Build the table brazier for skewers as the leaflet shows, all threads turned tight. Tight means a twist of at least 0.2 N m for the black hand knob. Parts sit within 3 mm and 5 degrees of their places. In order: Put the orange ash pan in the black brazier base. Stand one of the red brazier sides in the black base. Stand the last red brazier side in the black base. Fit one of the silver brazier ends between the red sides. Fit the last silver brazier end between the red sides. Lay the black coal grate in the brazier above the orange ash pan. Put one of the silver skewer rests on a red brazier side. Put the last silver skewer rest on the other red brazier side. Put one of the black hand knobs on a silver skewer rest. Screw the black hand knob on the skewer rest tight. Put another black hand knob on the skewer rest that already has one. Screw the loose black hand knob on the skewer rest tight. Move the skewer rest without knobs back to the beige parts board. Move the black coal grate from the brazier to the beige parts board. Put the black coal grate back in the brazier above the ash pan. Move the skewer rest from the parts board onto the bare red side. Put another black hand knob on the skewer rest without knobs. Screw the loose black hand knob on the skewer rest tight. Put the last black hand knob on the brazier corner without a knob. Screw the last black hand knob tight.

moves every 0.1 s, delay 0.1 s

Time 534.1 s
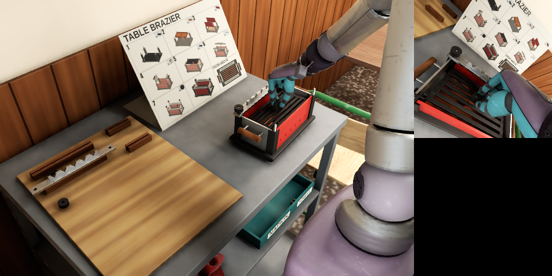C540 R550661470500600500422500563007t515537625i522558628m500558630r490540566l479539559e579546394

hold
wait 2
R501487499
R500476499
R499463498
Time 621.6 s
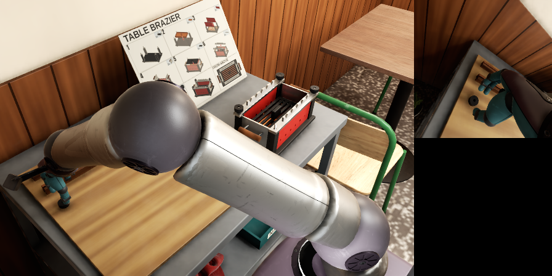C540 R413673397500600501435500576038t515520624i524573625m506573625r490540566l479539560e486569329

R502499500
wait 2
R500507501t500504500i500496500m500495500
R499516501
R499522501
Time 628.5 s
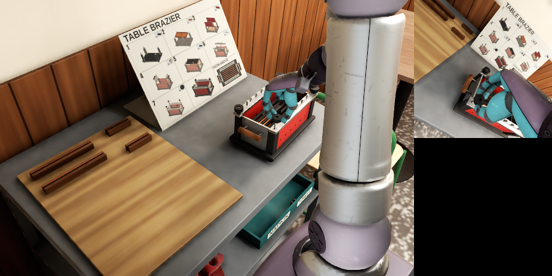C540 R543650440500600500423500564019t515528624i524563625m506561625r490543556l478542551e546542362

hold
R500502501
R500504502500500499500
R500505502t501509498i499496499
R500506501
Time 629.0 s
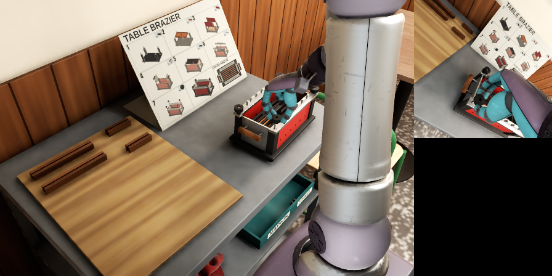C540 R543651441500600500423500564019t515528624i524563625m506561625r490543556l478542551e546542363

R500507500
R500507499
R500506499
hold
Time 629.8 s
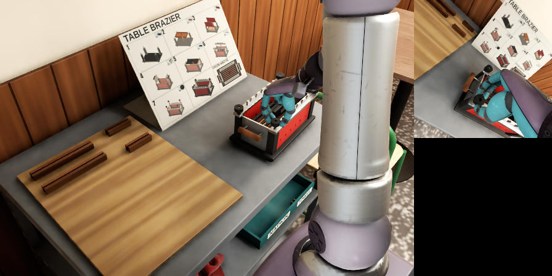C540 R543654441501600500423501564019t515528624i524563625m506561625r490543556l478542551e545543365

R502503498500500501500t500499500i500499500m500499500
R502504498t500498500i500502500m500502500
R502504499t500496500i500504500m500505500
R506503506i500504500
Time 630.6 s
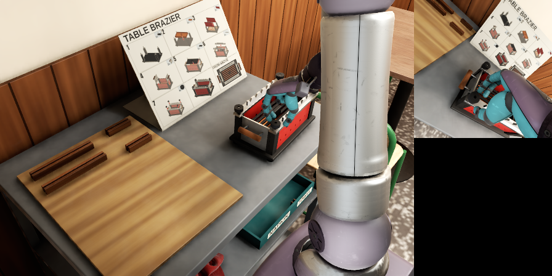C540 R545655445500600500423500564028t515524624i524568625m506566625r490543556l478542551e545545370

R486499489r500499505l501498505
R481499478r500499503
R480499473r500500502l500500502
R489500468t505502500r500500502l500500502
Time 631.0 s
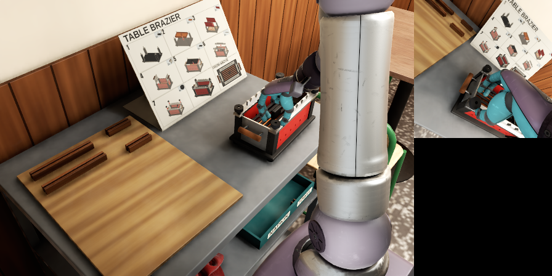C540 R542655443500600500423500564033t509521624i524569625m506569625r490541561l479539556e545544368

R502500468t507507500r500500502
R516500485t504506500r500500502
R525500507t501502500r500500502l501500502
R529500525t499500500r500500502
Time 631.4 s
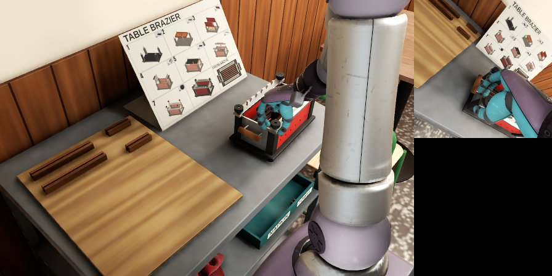C540 R542655435500600500423500564028t516526624i524569625m506570626r490541563l478539557e546541361

R530500533t499499500r500500502
R514500531m499494498l500500501e495511527
R494500524r500499501
R479500507i499497500m500499500
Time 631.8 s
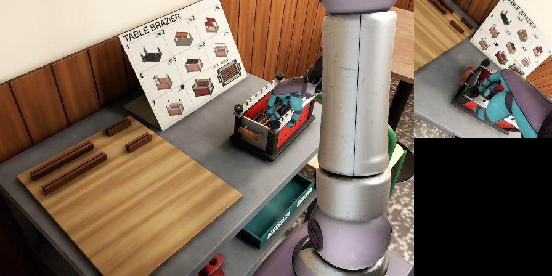C540 R547656445500600500423500563029t515525624i524569625m506568625r490541565l479539559e546545370

R475500490m500501501
R476499479500500500500
R479499473
R489499468t505502500
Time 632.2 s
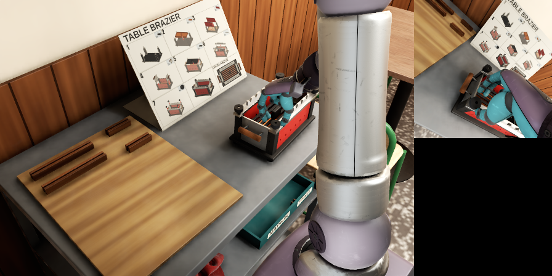C540 R542656443500600500423500564033t509521625i523568626m506569626r490540566l479539559e544544368

R502500468t507507500
R516500485
R525500508t501501500
R529500525t499500500
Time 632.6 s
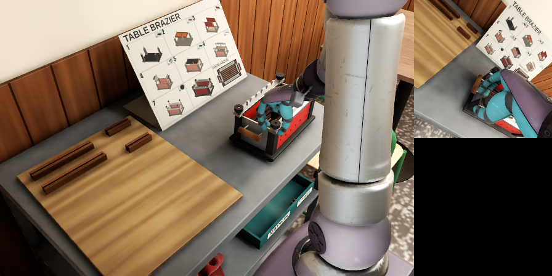C540 R542655436500600500423500563029t516526625i523568626m506572626r490540566l479539559e546542363

R530500533t499499500m500497499
R514500531m500494498
R494500524
R479500507i500497499m500499500
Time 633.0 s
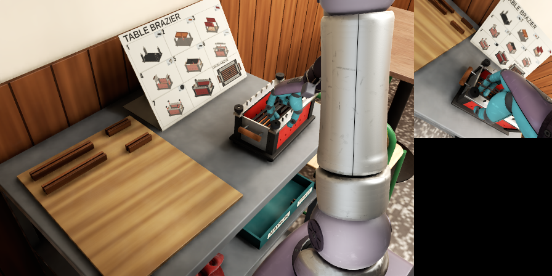C540 R548656445500600500423500563029t515525625i524569626m506568625r490540566l479539559e546545371

R475500490i500500499m500501500
R476499479m500501500
R479499473i500501500
R489500468t505502500
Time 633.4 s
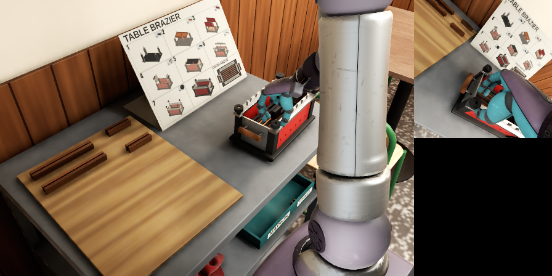C540 R542656443500600500423500564033t509521625i524569625m506569625r490540566l479539559e545544368

R502500467t508506499
R516500485t505506499
R525500508t501502500
R529500526t499500500
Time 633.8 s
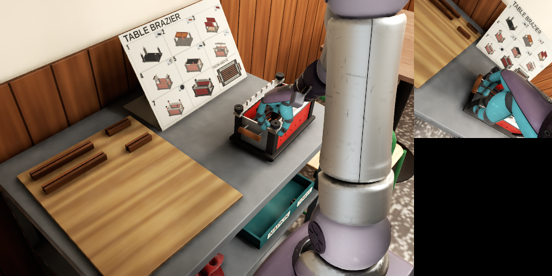C540 R542656435500600500423500563029t517525624i524569625m507570625r490540566l479539559e546541362

R530500533e498513533
R514500531t499499500m499494499
R494500524i499495499
R479500507m500499500
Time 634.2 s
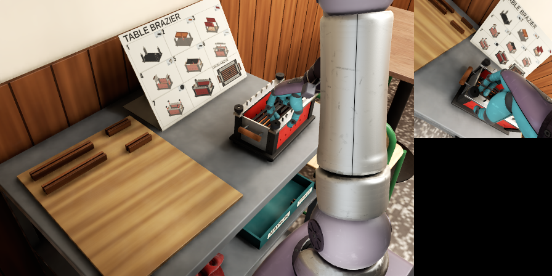C540 R548656445500600500423500564029t515525624i524569625m506568625r490540566l479539559e545545371

R475500490i500499500
R476499478m500501500
R479499473
R488499468
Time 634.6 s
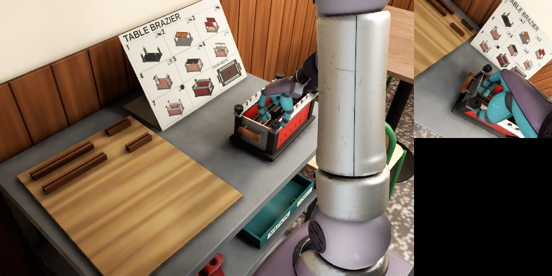C540 R541656442500600500423500564035t510519625i524569625m506569625r490540566l479539559e544543367

R502500468t507507500
R516500486
R525500508t500501500
R530500525
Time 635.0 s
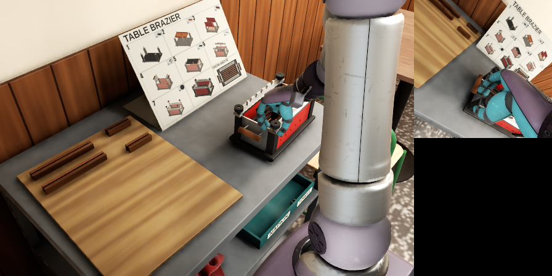C540 R542656435500600500423500563029t516526625i524568625m506570625r490540566l479539559e545542362

R530500533
R514500530m499494499
R494500524
R479500507m500499500
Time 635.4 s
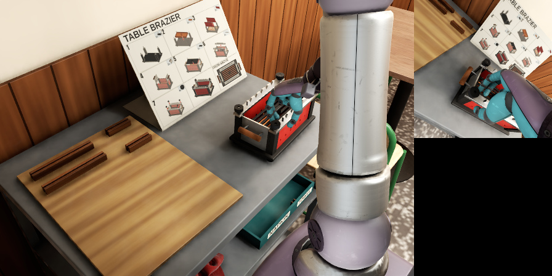C540 R548656445500600500423500563029t515525624i524569625m506568625r490540566l479539559e546545371

R475500490
R476499479m500501500
R479499473
R489500468t505502500
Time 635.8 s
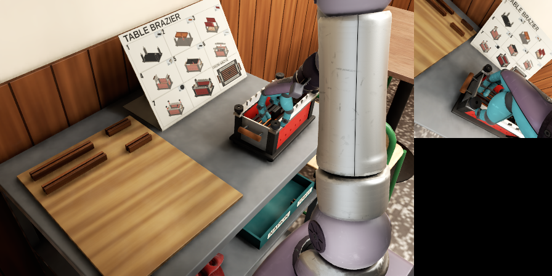C540 R541656442500600500423500564034t509519625i524569625m506569625r490540566l479539559e545543367

R502500468t507506499
R516500486t504506499
R525499508t501501500
R529500525t499500500e499510527
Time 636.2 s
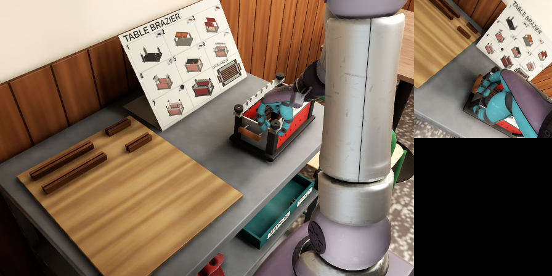C540 R542656436500600500423500563030t516526624i524569625m506572626r490540566l479539559e546542363

R530500532
R514501530m500494499
R494500524
R479500507m500499500
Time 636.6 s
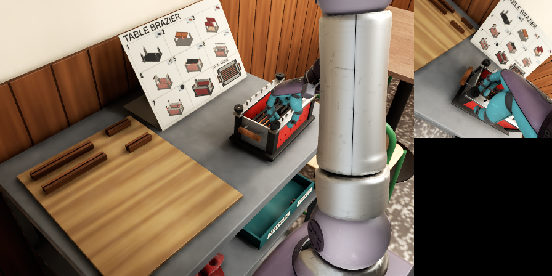C540 R548656445500600500423500564028t515525624i524569625m506568625r490540566l479539559e545545371

R475500490m500501500
R476499479m500501500
R479499473
R488499468t505502501
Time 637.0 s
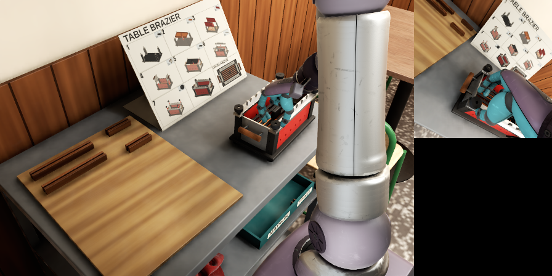C540 R542656443500600500423500564032t509521624i524569625m506569625r490540566l479539559e544544369

R502500468t508506500
R516500486
R525500508t501501500
R530500525t499500500
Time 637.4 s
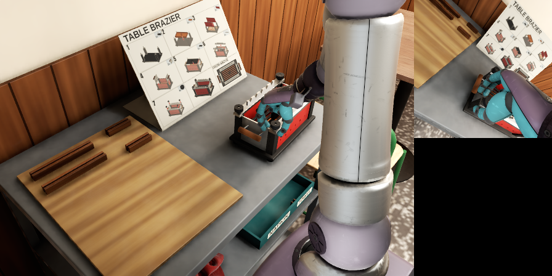C540 R542656435500600500423500563029t516525624i524569625m507570625r490540566l479539559e545542362

R532500532
R527500524m499494499
R519500515
R509500505i499495500m500499500
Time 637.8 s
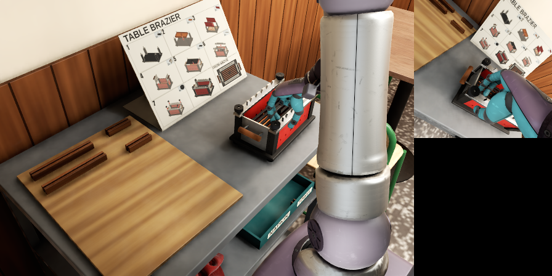C540 R550656444500600500423500563029t515525624i524569625m506568625r490540566l479539559e546545371

Ri500499500
hold
Ri500501500
R498499501
R487499506m500500499
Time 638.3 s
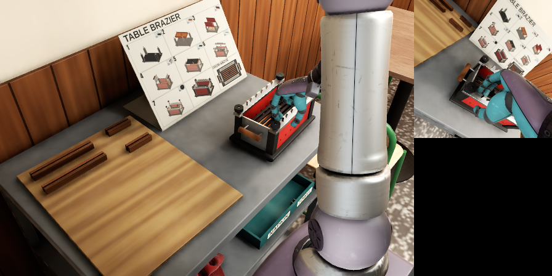C540 R551656444500600500423500564029t515525624i524569626m506569626r490540566l479539559e546545372

R475499509
R471499501
R473499488e491495485
R476499478m500500501
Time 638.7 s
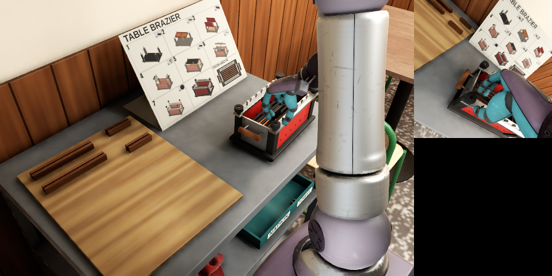C540 R544656446500600500423500563029t515525624i524569626m506569625r490540566l479539559e545545371

R479499473
R488499468
R502500467t508507500
R516500485t505506499
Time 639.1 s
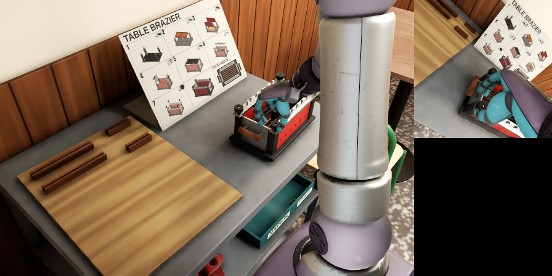C540 R539656437500600500423500563030t515524625i524569626m506569626r490540566l479539559e544542363

R525500507500500500500t501501500
R529500525t499500500
R530500533
R514500531m499494498
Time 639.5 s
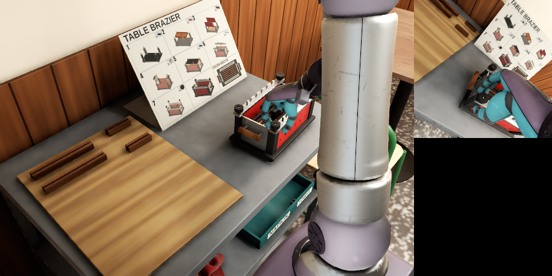C540 R545656439500600500422500563031t516525624i524571626m507572627r490540566l479539559e545543365

R494500524i499496499
R479500507i499497499m500500499
R475500490i500499500m500501500
R476499479
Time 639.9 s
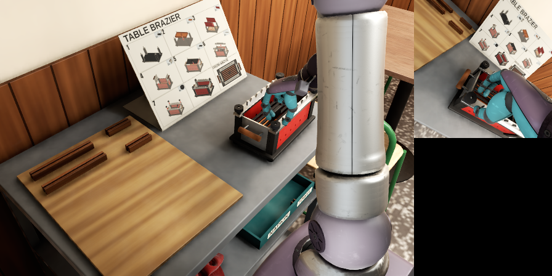C540 R543656445500600500423500563029t515525625i523568625m506569625r490540566l479539559e544545370

R479499473
R489500468
R502500468t508507500
R516500486
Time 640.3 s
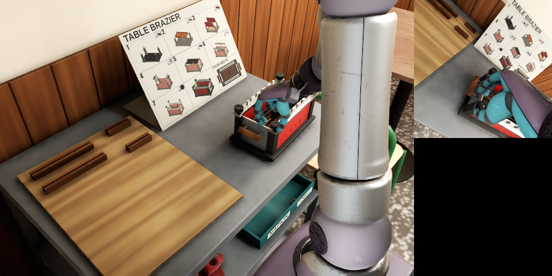C540 R539656437500600500422500563030t515524625i524568626m506569625r490540566l479539559e545542363

R525499508t501501500
R529500525
R530500532t499499500e499512533
R514500530m499495499e495511527
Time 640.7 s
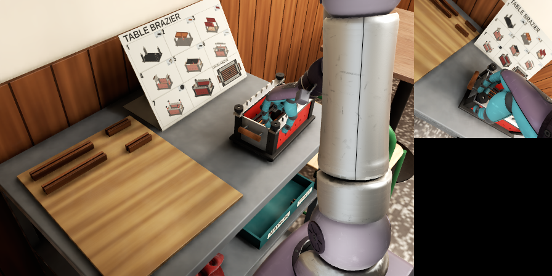C540 R545656439500600500422500563031t516525625i524571626m507572626r490540566l479539559e546543365

R494500524
R479500507i499497499
R475500490
R476499479
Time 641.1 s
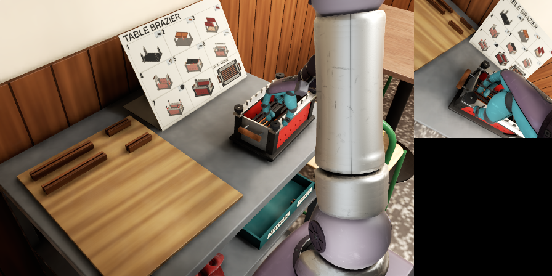C540 R544656446500600499423500563029t515525625i524568625m506569625r490540566l479539559e544545372

R478499473i500501500
R488499468
R502499468t507507499
R517499486t504506499
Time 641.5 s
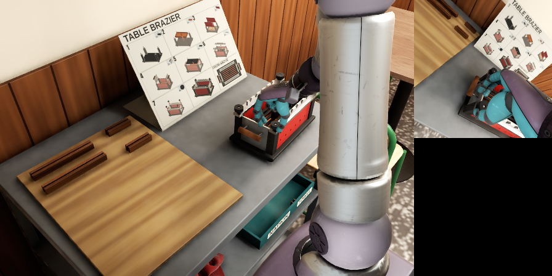C540 R539656438500600500423500563031t514522625i523569625m506569625r490540566l479539559e544543365

R525500508t501502499
R529500525t499500500
R531501531
R518500521
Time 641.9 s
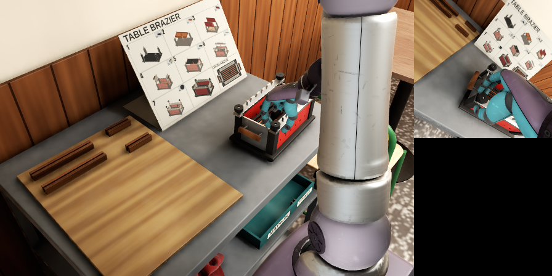C540 R545656439500600500422500563031t516526624i524571625m506572626r490540566l479539559e545543365

R501500508500499500500i499495500
R486499495500492500500i499495500
R481499488501485500500i500498500
R486499489500479500500
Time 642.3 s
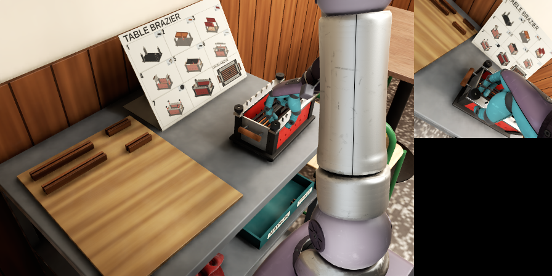C540 R546656442500600500420500561029t515525624i523569626m506569625r490540566l479539559e545545370

R492500492500475500500
R498500497500474500500
R500500498500475500500i500501500
R501499499500482500500
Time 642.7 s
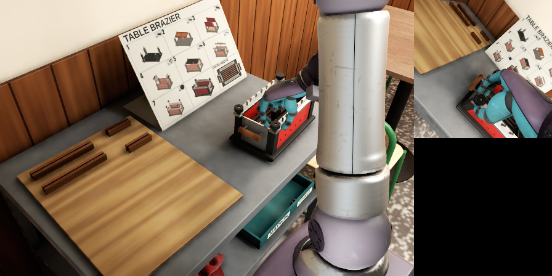C540 R543656440500600500406500535028t515525624i524568625m506569625r490540566l479539559e546546373

R501499499500489500500
hold
hold
hold
